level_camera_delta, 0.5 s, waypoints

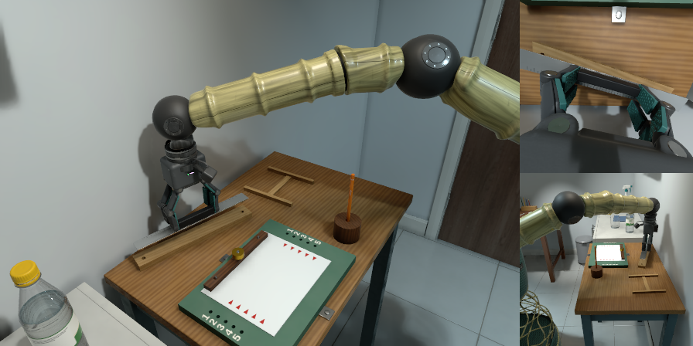R -173 525 675, 0 100 0, -79 0 -61, 89. Base. Camera 1375, -2 53 85, 100 4 0

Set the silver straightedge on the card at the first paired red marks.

R539469466499419501490
